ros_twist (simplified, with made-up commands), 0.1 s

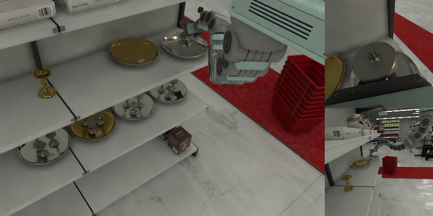R 782 -430 89, 71 -13 -69, -19 -98 -1, 36. Base. Camera -244 626 882, 54 -49 -69, -62 -78 8

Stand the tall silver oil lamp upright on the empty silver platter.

twist: {linear: {x: -0.004, y: 0.000, z: -0.100}, angular: {x: 0.00, y: 0.00, z: 0.00}}
gripper: {position: 0.000}
cmd_vel: {linear: {x: 0.000, y: 0.000}, angular: {z: 0.00}}
